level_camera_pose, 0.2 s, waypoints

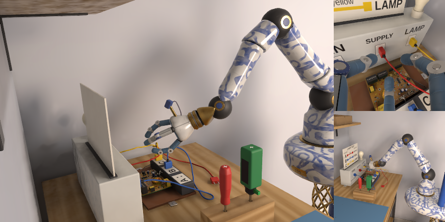R -73 343 889, -90 43 4, 21 37 90, 44, tips 0 -31 147, 26 15 147, -26 15 147. Base. Camera 520, -2 26 97, 100 6 0
R482586472410543504521537590044t500500500i500500500m500500500 B500500500

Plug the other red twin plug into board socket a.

R484581472416555495524545586045i499500501
